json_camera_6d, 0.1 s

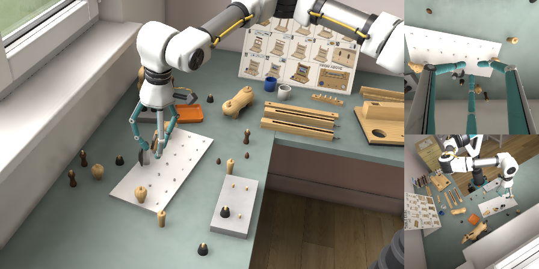R -118 36 1071, -9 79 60, -70 38 -61, 34, tips 0 -23 200, 20 12 200, -21 12 200. Base. Camera 1535, 5 -80 -60
{"arm": {"position": [-0.118, 0.036, 1.071], "rotation": [0.711, 0.478, -0.516, -0.697, 0.380, -0.608], "gripper": 0.034, "thumb": [0.000, -0.023, 0.200], "index": [0.020, 0.012, 0.200], "middle": [-0.021, 0.012, 0.200]}, "base": [0.000, 0.000, 0.000]}

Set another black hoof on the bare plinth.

{"arm": {"position": [-0.173, 0.015, 1.104], "rotation": [0.708, 0.498, -0.500, -0.696, 0.374, -0.613], "gripper": 0.034, "thumb": [0.000, -0.023, 0.200], "index": [0.020, 0.012, 0.200], "middle": [-0.021, 0.012, 0.200]}, "base": [0.000, 0.000, 0.000]}
